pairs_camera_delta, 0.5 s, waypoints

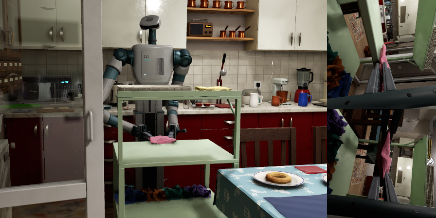R -77 201 2471, 53 17 -83, 2 -98 -19, 10. L 42 200 2487, -15 18 -97, 2 -98 -19, 8. Base. Camera 1301, 1 -99 -12

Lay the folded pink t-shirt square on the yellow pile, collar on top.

R: position x=+23 y=-116 z=-104 rotation rx=+2.8 ry=+0.3 rz=+0.4 grip=-5 | L: position x=+28 y=-117 z=-100 rotation rx=+2.8 ry=+0.0 rz=+0.5 grip=-8 | base forward=+0 left=+0 turn_left=+0.0
